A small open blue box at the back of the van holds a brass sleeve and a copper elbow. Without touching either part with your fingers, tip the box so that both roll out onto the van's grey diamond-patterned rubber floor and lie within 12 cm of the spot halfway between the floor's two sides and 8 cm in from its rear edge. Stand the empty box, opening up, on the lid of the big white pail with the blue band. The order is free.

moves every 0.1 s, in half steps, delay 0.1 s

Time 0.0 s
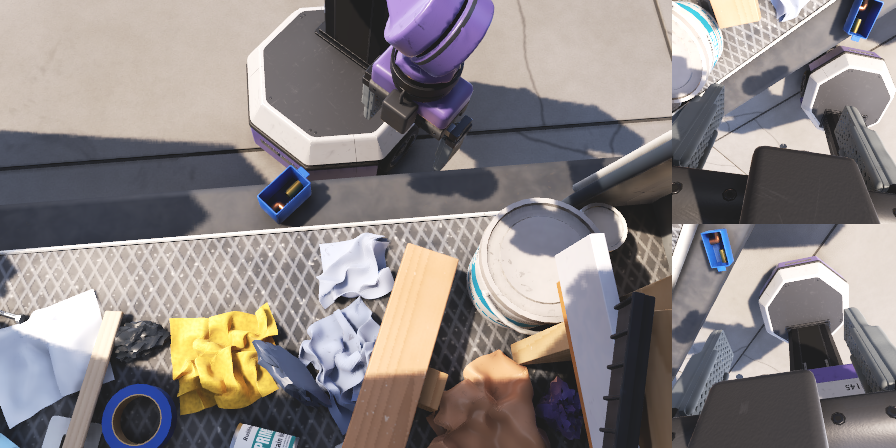C572 R450656390500600500423500564094e425622467 L528664334500600500423500564094e514614416

hold
R500496500 L500496500
R500484500e500484500 L500484500e500484500
R500468500e500468500 L500468500e500468500
R500450500e500452500 L500450500e500452500
R500436502e504444499 L500436502e504444501
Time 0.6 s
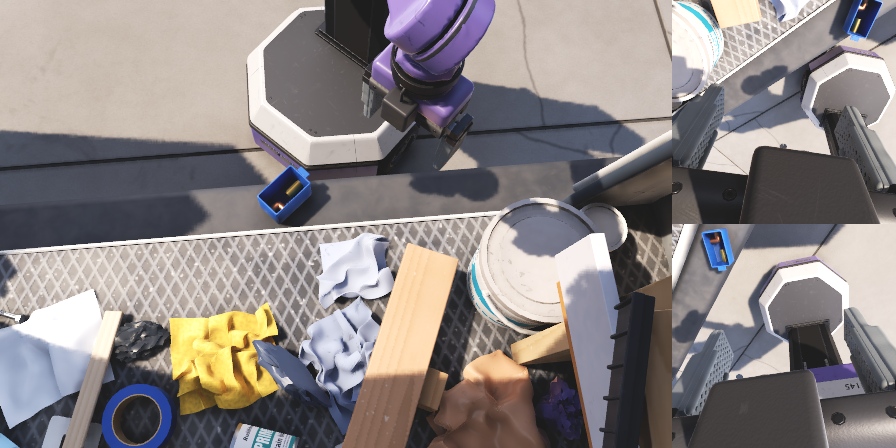C572 R450653390500600500423500564094e425620467 L528662333500600500423500564094e514612416

R500434502e506442500 L500434502e504442501
R500438500e504442501 L500438500e502444500
R500442500e502444500 L500440500e500444500
R500444500e500444500 L500444500e500444500
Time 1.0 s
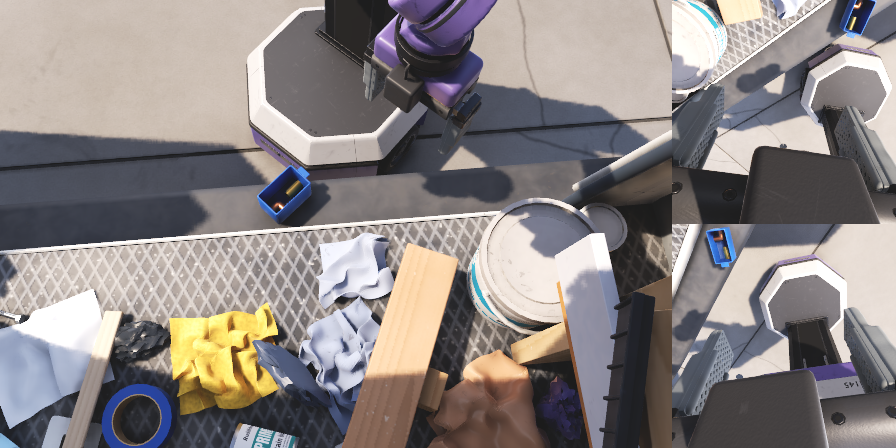C572 R450643390500600500423500564094e426611467 L528652334500600500423500564094e515603416

R500444500e500444500 L500444500e500444500
R500444500e500444500 L500446500e500444500
R500446500e498444500 L500446500e500444500
R500446500e498444500 L500446500e498444500
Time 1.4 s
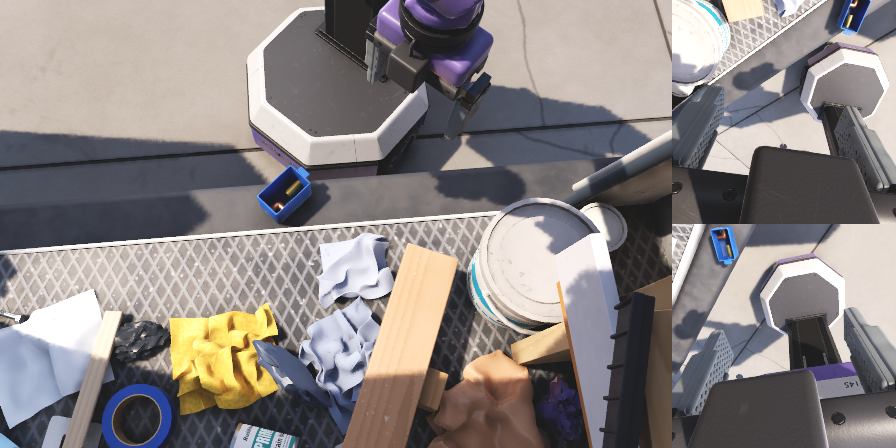C572 R450634390500600500423500564094e426602467 L528642334500600500423500564094e515594416

R500454500e494446500 L500454500e496446501
R500466500e492456500 L500466500e496456501
hold
hold
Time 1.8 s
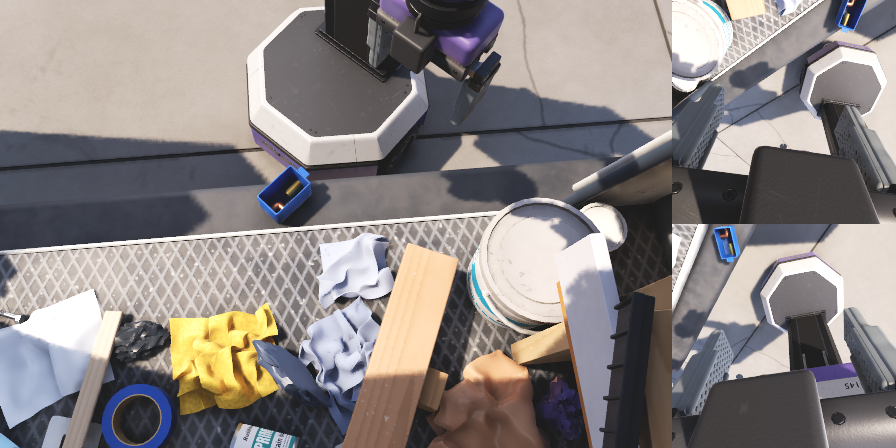C572 R450626390500600500423500564094e425593467 L528635334500600500423500564094e514585416

hold
hold
L500500500
L497508497
L494526490500498498500
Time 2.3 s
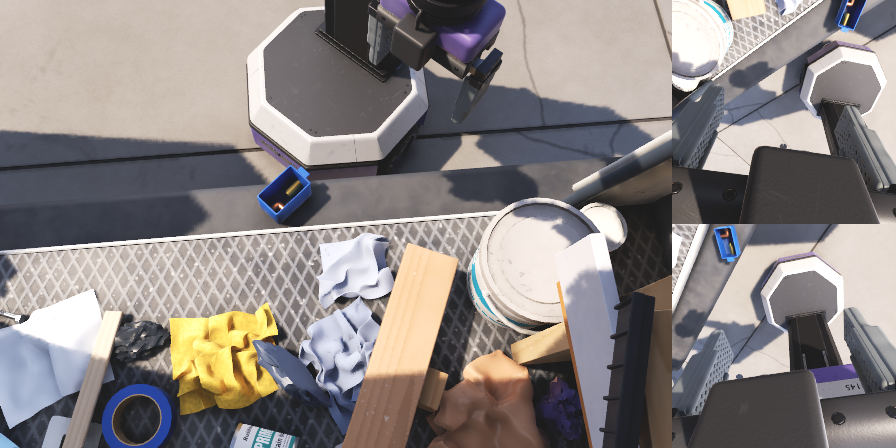C572 R450626390500600500423500564094e425592467 L528634333500600500423500564094e514584416

L488548481501494496500e494506482
L482576473501492494500e494508474
L478602466500490494500e492512465
R500500500 L476628463498490491500e488516458
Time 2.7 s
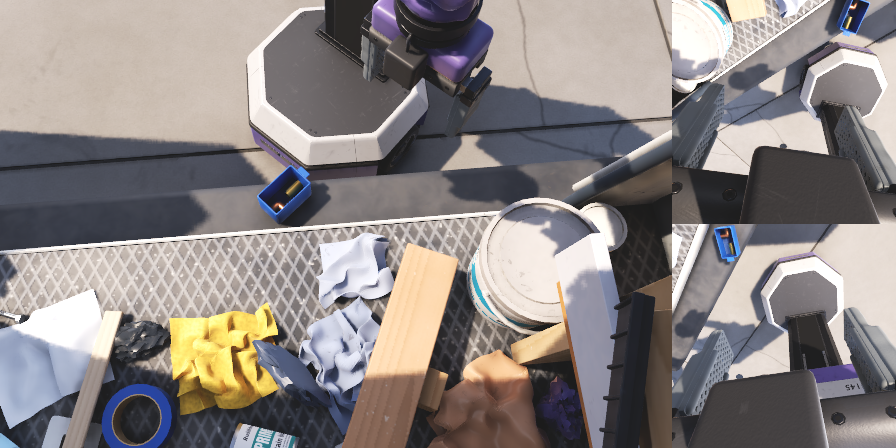C572 R450626390500600500423500564094e425592467 L526640331502600500422501562094e513584414

L474650465497490489500e486520451
L475670469495490486500e483526444
L475688477493494486500e482530440
L476702490493496486500e481536435
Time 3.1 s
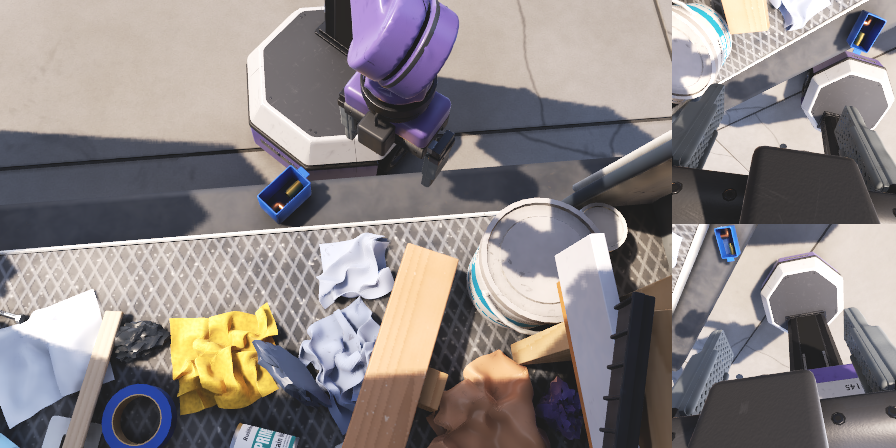C572 R450626390500600500423500564094e425592467 L522663325507600500418506557094e511587406

L476710504491500487500e482542434
L474714520488504489500e482546432
L470710536487510493500e484550434
L466702553486514499500e486552434
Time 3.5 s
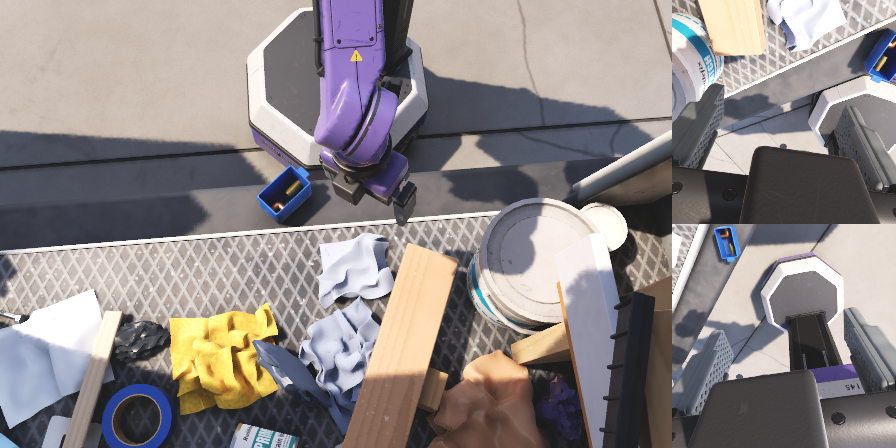C572 R450626390500600500423500564094e425592467 L519696324515599497418514556094e508594395

L462690571486516505500e489556437
L456674586487516511500e490556442
L449656596488516516500e493558445
L445634604490516522500
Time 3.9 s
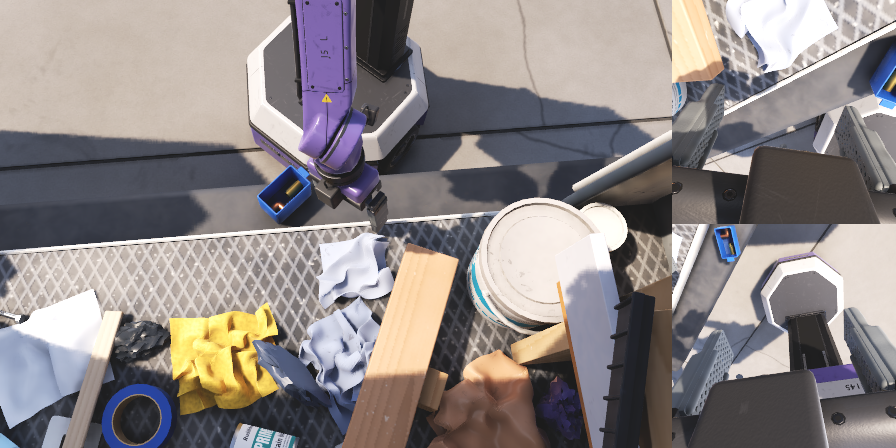C572 R450626390500600500423500564094e425592467 L513728334515598489423519561094e506603385

L442612607494514525500
L443590605495510528500
L446570600497508528500
L450552591498506526500
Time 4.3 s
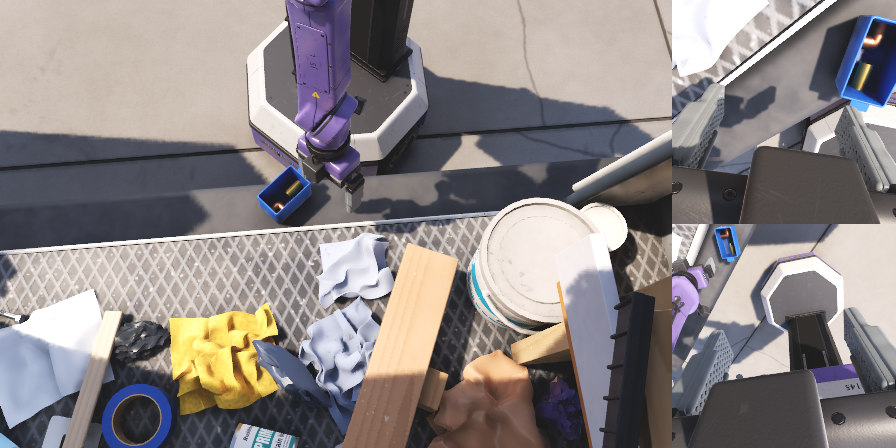C572 R450626390500600500423500564094e425592467 L504748350502599483426513566094e505612377

L456536578500504525500
L464524563499502520500e505528481
L474516545500500516500e504520484
L485508527
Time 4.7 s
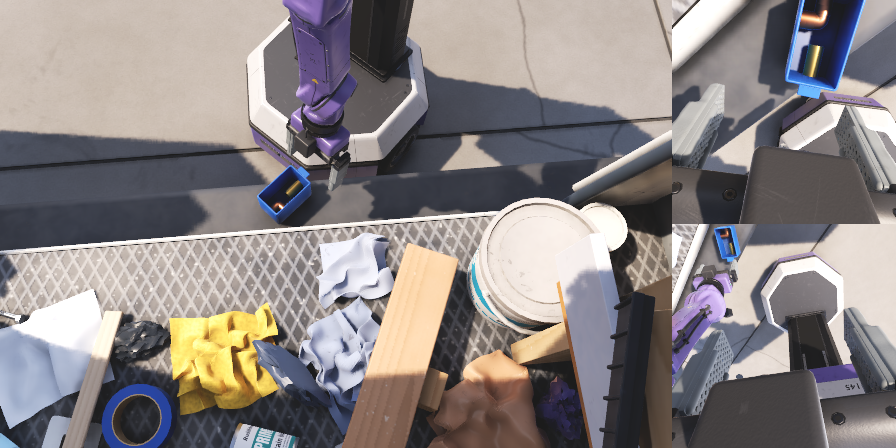C572 R450626390500600500423500564094e425592467 L496756364488598482427503568094e505618373

L492504515
hold
hold
hold
